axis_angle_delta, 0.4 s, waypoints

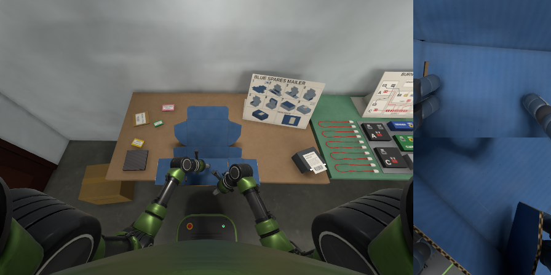R 331 -75 872, 30 10 -95, 74 -65 17, 83, tips 0 -48 146, 12 57 147, -12 46 146. L 440 51 842, 34 4 -94, -1 -100 -4, 82, tips 0 50 145, 12 -49 147, -12 -49 147. Base. Head 0 60. Camera 94 -1 1771, 50 0 -87, 0 -100 0

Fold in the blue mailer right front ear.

right position: 0.0 0.5 -0.2; rotation: 0.44 0.89 0.15 1.0; gripper: 6.1; thumb: 0.0 1.5 -0.2; index: 0.0 -1.2 0.1; middle: 0.0 -1.2 0.0
left position: -0.2 0.1 -1.2; rotation: 0.22 0.15 -0.97 1.3; gripper: 8.5; thumb: 0.0 0.3 0.1; index: 0.0 0.0 0.0; middle: 0.0 -0.2 0.0
base: 0.0 0.0 0.0
head: -0.6 0.0
